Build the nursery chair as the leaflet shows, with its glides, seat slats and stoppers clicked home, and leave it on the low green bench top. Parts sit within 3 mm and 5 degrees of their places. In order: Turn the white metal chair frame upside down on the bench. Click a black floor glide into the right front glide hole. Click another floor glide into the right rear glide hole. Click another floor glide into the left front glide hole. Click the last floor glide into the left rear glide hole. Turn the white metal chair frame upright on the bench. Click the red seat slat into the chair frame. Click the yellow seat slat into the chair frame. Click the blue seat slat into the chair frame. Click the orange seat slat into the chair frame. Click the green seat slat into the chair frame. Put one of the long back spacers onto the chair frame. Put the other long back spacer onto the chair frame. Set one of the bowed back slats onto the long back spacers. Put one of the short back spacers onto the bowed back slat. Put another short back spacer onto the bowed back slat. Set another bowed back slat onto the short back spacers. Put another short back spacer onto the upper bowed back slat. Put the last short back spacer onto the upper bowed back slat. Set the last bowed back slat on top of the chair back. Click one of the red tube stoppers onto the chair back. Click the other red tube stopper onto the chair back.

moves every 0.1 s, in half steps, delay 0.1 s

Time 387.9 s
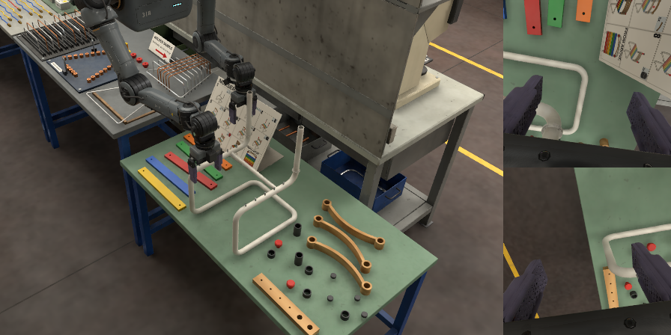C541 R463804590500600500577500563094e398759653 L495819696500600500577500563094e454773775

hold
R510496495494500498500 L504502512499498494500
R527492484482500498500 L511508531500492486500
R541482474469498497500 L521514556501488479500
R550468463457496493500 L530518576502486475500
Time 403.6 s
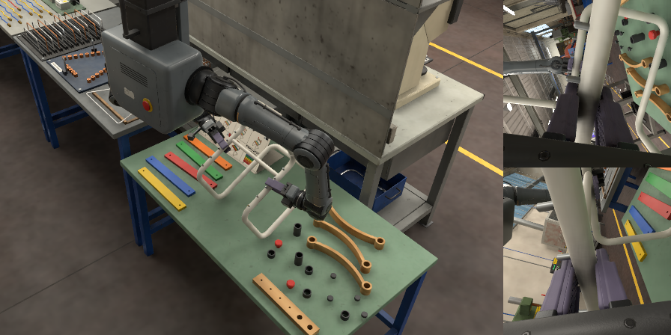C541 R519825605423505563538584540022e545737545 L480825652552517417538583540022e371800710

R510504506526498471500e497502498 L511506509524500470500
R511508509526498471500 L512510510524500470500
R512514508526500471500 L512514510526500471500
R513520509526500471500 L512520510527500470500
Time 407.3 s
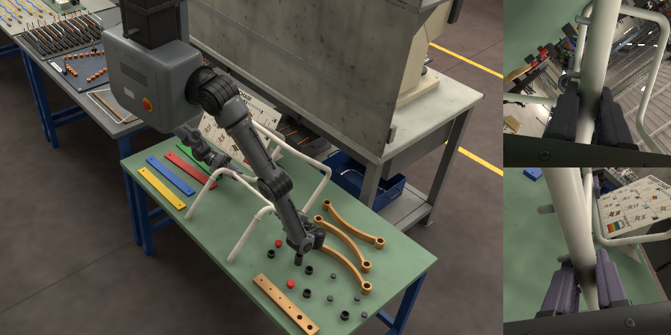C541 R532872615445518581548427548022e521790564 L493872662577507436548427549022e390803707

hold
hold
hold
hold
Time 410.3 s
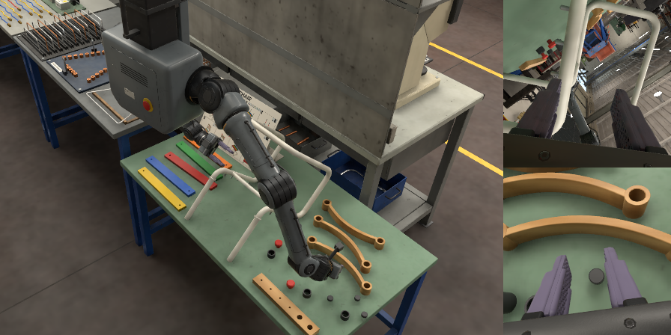C541 R582884552545570555577501436038e518768533 L480862680572515432555428542056e375794722

R502528504
hold
hold
L500500500
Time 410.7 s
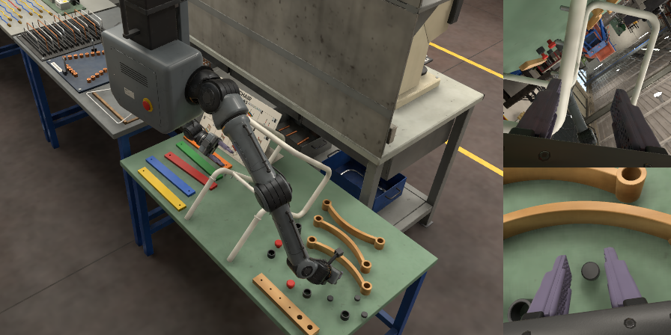C541 R582889552546571554576500435038e517772536 L480862680572515432555428542056e375794722

R499502502
R501512503500502500500
R502520504
R504524505
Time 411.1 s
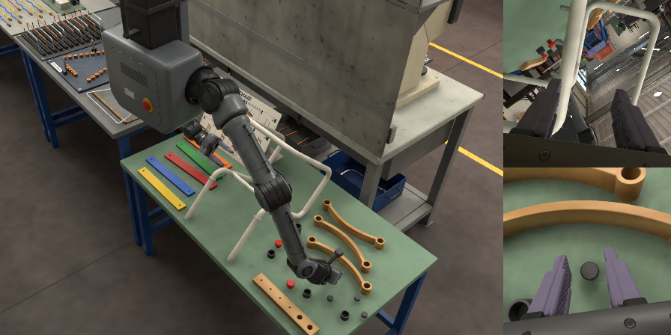C541 R583890553546571554576500435038e516775538 L480862680572515432555428542056e375794722

R504520505
R502512504
hold
R501500498
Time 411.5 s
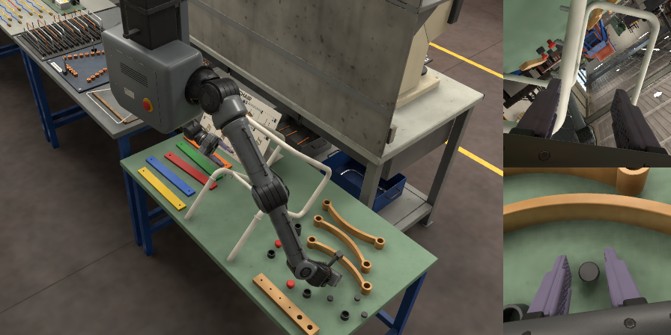C541 R583894554546571554576501435038e515779541 L480862680572515432555428542056e375794722

R501500498498500499462
hold
hold
hold
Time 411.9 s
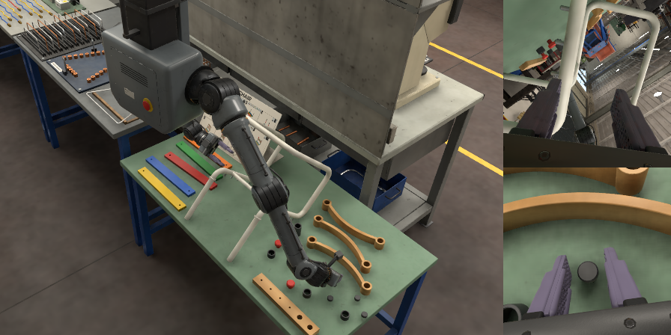C541 R583894553546571553576500435038e515779541 L480862680572515432555428542056e375794722

hold
hold
hold
hold
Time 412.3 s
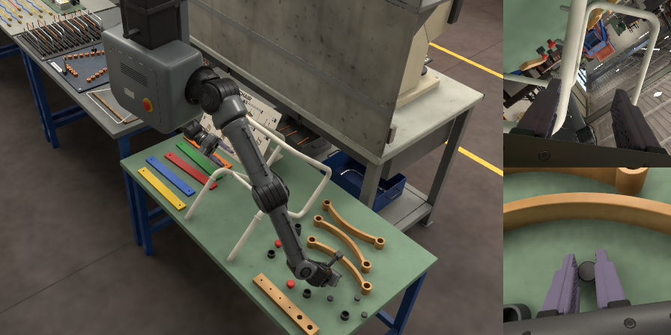C541 R583894553546571553576500435021e515779541 L480862680572515432555428542056e375794722

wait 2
R500478500
R503454499501500503500
R515442495501492510500
R530444498500482519500
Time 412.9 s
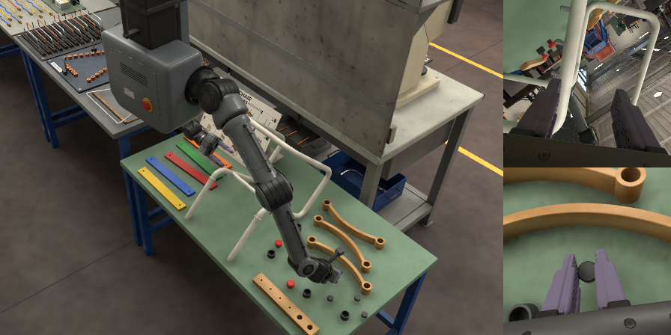C541 R584886553543572554577502436021e520768535 L480862679572515432555428542056e375794722

R542456505496474528500
R548466510496470533500
R546470518494474532500
R538472527492478528500
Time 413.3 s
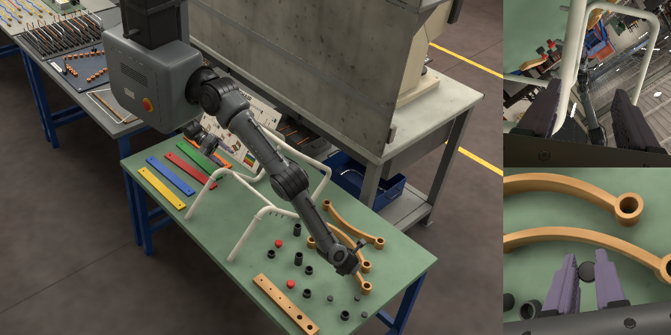C541 R594878555515580558586519452021e532763542 L480862680572515432555428542056e375794722

R532474535489480524500
R529474547489482521500
R525472564485484519500
R521470575483488515500e547464552
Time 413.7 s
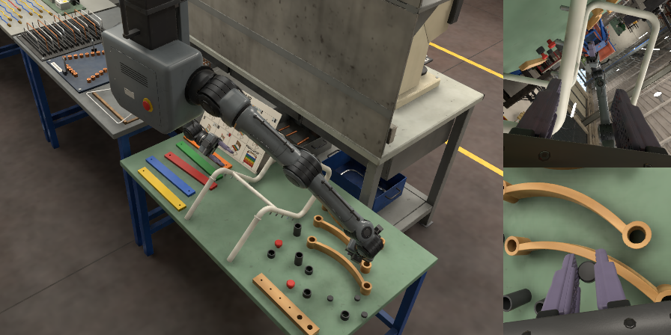C541 R600872565494586551588529462021e542760554 L480862680572515432555428542056e375794722

R513466587482492512500
R502466596481496511500
R494466601480500509500
R490464605482502505500
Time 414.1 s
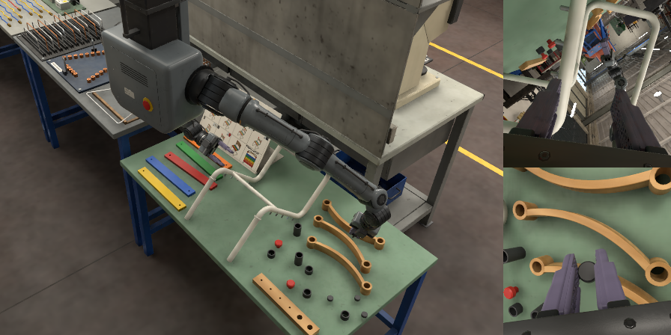C541 R601864585486591538586530460021e550749560 L480862680572515432555428542056e375794722

R485464605483506504500
R482462602483508501500
R479462603484510499500
R476462601485512497500
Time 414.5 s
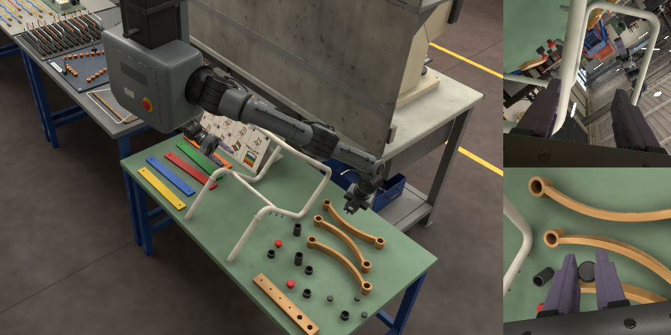C541 R597856608487595527584525451021e553743562 L480862680572515432555428542056e375794722

R473460601485514497500
R472460599485514497500
R471460598486514496500
R468458598488516497500
